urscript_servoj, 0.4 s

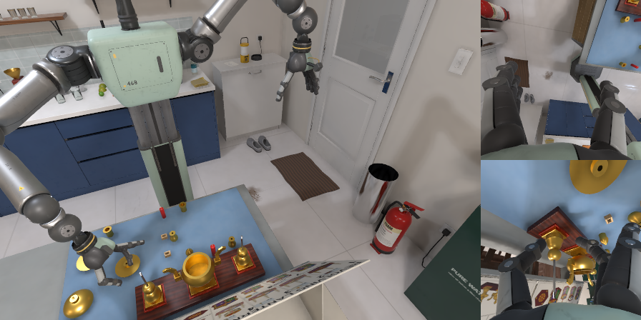R joints 70 51 -100 81 -39 2 -24, 606 -271 132, 26 35 -90, -79 62 1, 47, tips 0 -33 145, 23 96 135, 0 32 146, -23 100 131. L joints -12 137 5 104 -66 41 -149, 455 471 517, 0 0 -100, 0 -100 0, 126, tips 0 76 145, 23 -74 147, 0 -74 147, -23 -74 147. Torso joints 917. Base. Camera 1144 -89 906, -71 33 -63, 45 89 -3
servoj([1.2199, 0.8974, -1.7377, 1.4223, -0.6872, 0.0358, -0.4220]) # right
rq_move(159) # right
set_thumb([0.000, -0.033, 0.145]) # right
set_index([0.023, 0.096, 0.135]) # right
set_middle([0.000, 0.032, 0.146]) # right
set_ring([-0.023, 0.100, 0.131]) # right
servoj([-0.2086, 2.3905, 0.0939, 1.8098, -1.1443, 0.7226, -2.6081]) # left
rq_move(0) # left
set_thumb([0.000, 0.076, 0.145]) # left
set_index([0.023, -0.074, 0.147]) # left
set_middle([0.000, -0.074, 0.147]) # left
set_ring([-0.023, -0.074, 0.147]) # left
set_torso([0.917])
set_base([0.000, 0.000, 0.0000])

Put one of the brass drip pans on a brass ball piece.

servoj([1.2203, 1.0514, -1.8437, 1.4998, -0.6560, 0.1449, -0.6978]) # right
rq_move(158) # right
set_thumb([0.000, -0.034, 0.145]) # right
set_index([0.023, 0.102, 0.129]) # right
set_ring([-0.023, 0.102, 0.129]) # right
servoj([-0.2105, 2.3910, 0.0948, 1.8093, -1.1436, 0.7219, -2.6072]) # left
set_base([0.000, 0.000, -0.0002])
